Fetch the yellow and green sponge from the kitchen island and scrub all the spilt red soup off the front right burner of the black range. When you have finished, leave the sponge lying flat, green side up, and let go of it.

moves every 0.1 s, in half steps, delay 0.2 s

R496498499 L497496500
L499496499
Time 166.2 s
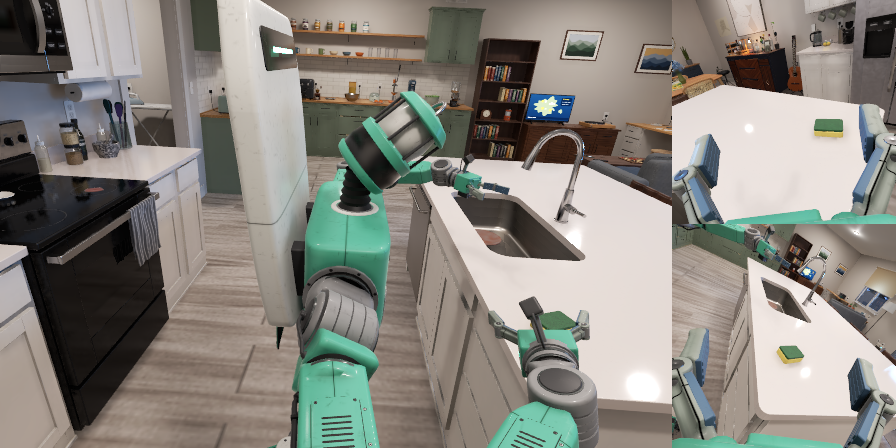C523 R590596390532507595592474471116e508597283 L627589537559507420420497441116e517599610

L504490496497498500500
L513482490494498500500
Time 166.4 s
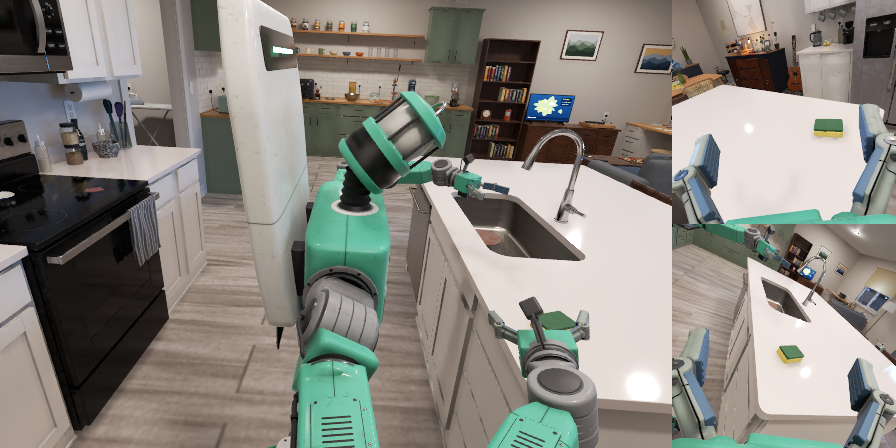C523 R590596390532507595592474471116e508598283 L627589537559507420420497441116e517599610

L521474485493496501500
L531468478490494501500
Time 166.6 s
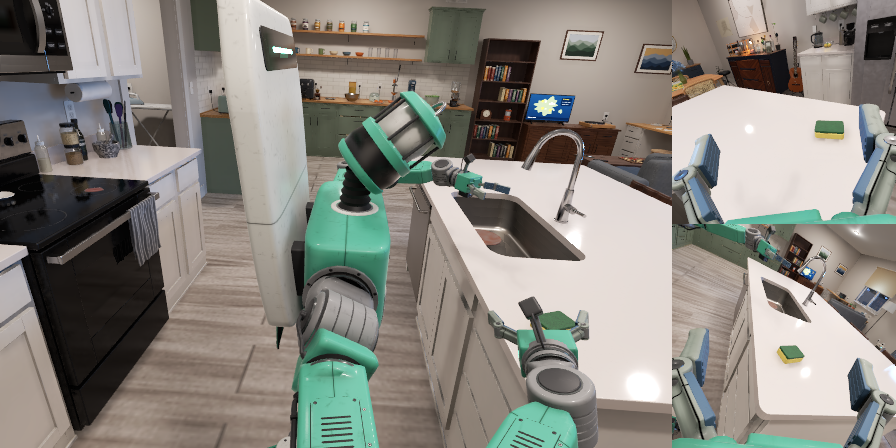C523 R590596390532507595592474471116e508598283 L629588536560505420420495440116e518598610

L543460472487492501500
L551456467484490504500
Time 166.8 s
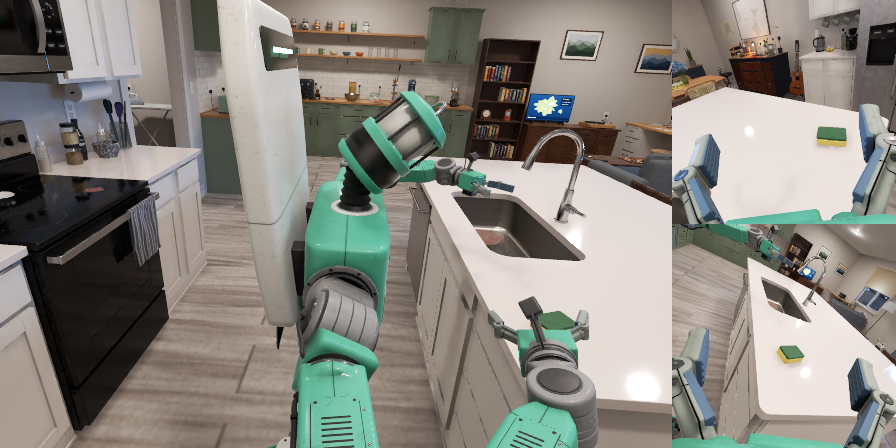C523 R590596390532507595592474471116e508598283 L632585534561503421421493439116e522595609

L560454461482488507500
L567456454480486508500
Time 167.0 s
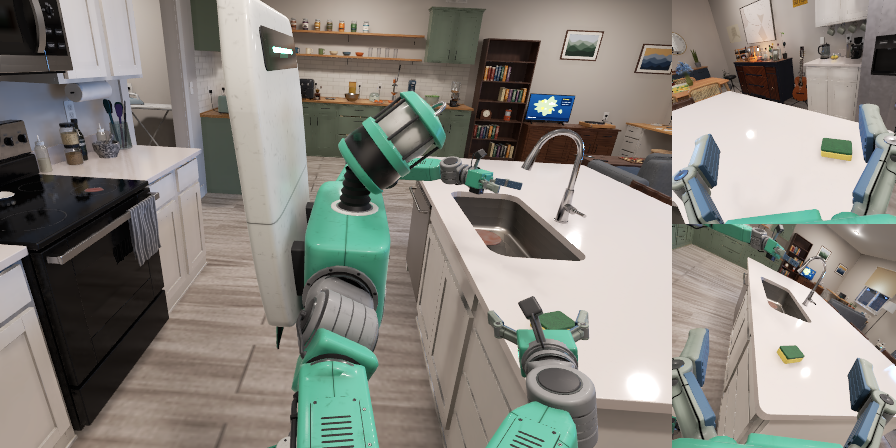C523 R590596390532507595592474471116e508598283 L638580531564500423423488437116e527591608

L573460446480482511500
L576468440481480515500
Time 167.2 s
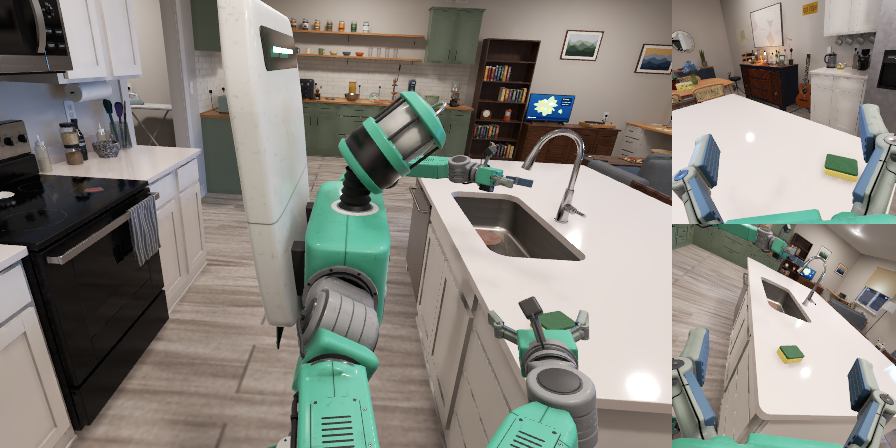C523 R590596390532507595592474471116e508598283 L645576526567496426427481434116e535586606

R497496497 L577478433483478520500
L577490424483476525500e591456447
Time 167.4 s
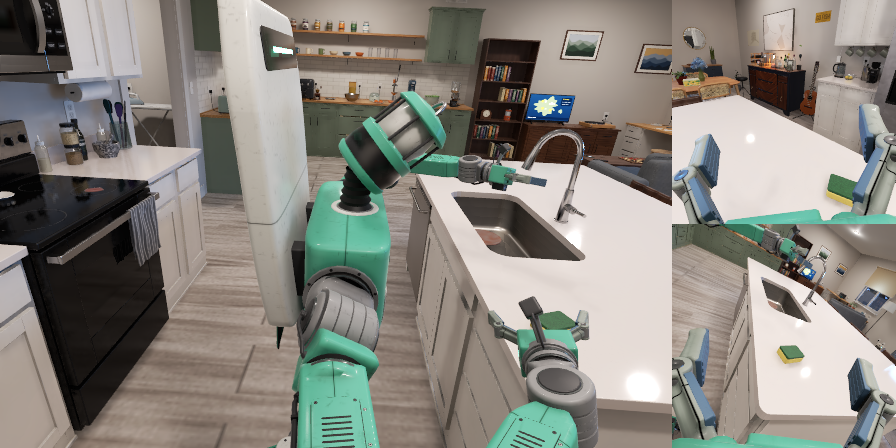C523 R590596390532507595592474471116e508598283 L654573520572495431433472431116e543581603

L573506417486474528500
L566528410491474534500e595466429
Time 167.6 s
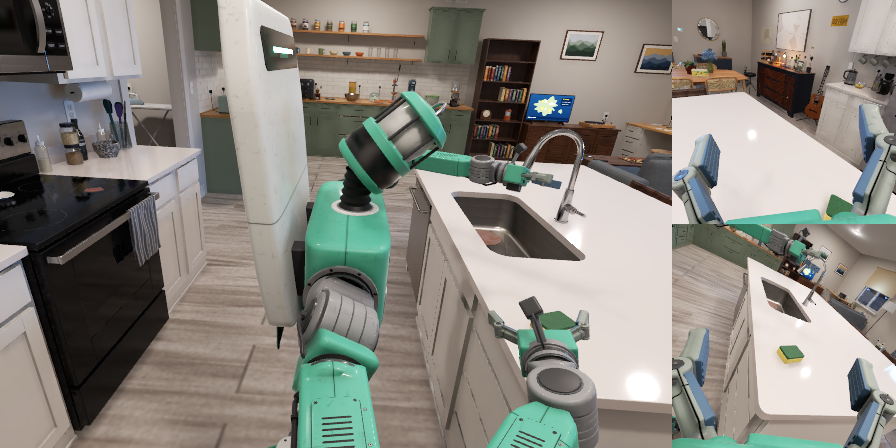C523 R590596390532507595592474471116e508598283 L663572512578498438442462428116e553576597

L553542403494476537500e593468420
L538560399498476541500e587474415
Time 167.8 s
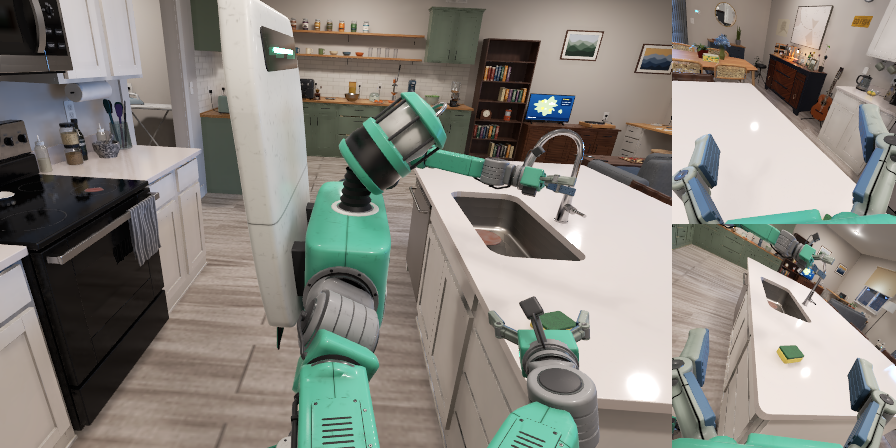C523 R590596389532507595592474471116e508598283 L670575503583505445453453425116e563572590

L524576401504476544500e581476406
L509594410512474550500e576480400
